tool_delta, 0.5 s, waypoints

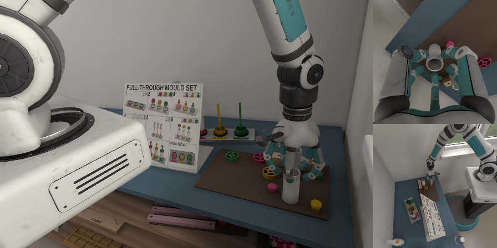R 217 394 493, -1 100 0, 51 0 86, 52, tips 0 -34 146, 32 -10 146, 20 27 146, -20 28 147, -32 -10 147. Base. Camera 495, -6 42 90, 99 13 0

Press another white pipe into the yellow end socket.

R501500513500500501499t500500500i500500500m500500500r500499499l501500499 B500500500
